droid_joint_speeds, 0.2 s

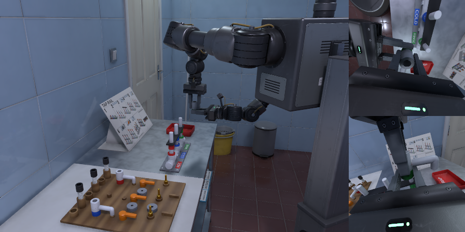R joints 59 -4 -125 64 45 -26 -106, 599 183 230, 70 72 -5, 72 -70 1, 31. L joints 95 17 -115 76 -67 10 105, 599 183 254, 0 -1 -100, 71 70 -1, 31. Torso joints 934. Camera -646 788 682, 88 -35 -33, -37 -93 -1

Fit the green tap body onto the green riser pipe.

[-0.01, -0.01, 0.00, -0.01, 0.00, 0.00, 0.00, 0.57, 0.00, 0.00, 0.00, 0.00, 0.00, 0.00, 0.00, 1.00, 0.000]
